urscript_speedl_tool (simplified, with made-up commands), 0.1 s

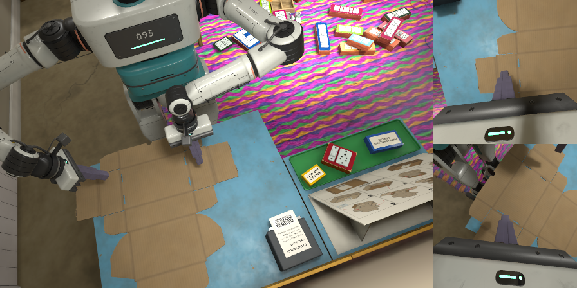R -437 812 309, 33 93 19, 63 -7 -77, 0. L -131 827 360, 7 97 -21, -95 0 -31, 0. Base. Camera 917, -8 89 45, 100 9 0

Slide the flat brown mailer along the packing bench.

right: speedl(in_tool([-0.146, -0.006, 0.026, -0.21, 0.22, 0.92]), a=5)
right: rq_move(254)
left: speedl(in_tool([-0.045, 0.067, 0.096, 0.00, 0.10, -0.02]), a=5)
left: rq_move(255)
set_base([0.000, 0.000, 0.00])
